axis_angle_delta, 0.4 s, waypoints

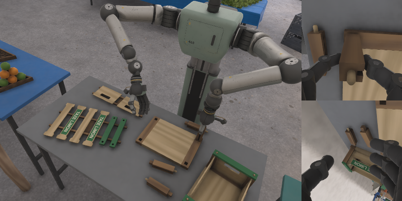R 580 -126 1008, 58 47 -66, -81 25 -53, 53, tips 0 -36 145, 23 35 146, 0 35 147, -23 35 147. L 429 190 912, -1 -1 -100, 100 -2 -1, 22, tips 0 21 144, 23 -85 142, 0 -19 146, -23 -85 142. Base. Camera 1241 265 1827, -65 -32 -69, -49 87 6

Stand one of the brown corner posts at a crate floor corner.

right position: 0.0 0.0 0.0; gripper: 5.3; thumb: 0.0 0.0 0.0; middle: 0.0 0.0 0.0; ring: 0.0 0.0 0.0
left position: 0.0 0.0 0.0; gripper: 2.5; thumb: 0.0 0.2 -0.1; index: 0.0 0.0 0.0; middle: 0.0 -0.1 0.0; ring: 0.0 0.0 0.0
base: 0.0 0.0 0.0
